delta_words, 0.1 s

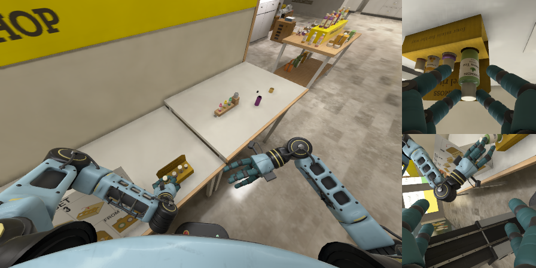R 109 456 160, -87 41 -28, 39 91 12, 99, tips 19 -58 131, 19 58 131, -19 58 131, -19 -58 131. L -160 627 199, -22 71 67, -94 2 -33, 43, tips 18 29 131, 19 -30 131, -19 -17 130, -19 16 131. Base. Camera 1542, 0 79 61, 100 0 0

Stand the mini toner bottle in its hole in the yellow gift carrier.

R right 0 tipaway 0 open 1t500501500i500500500m500500500r500500500 L right 1 down 4 near 4 close 1t500500500i500500501m500514495r500486494 B500500500
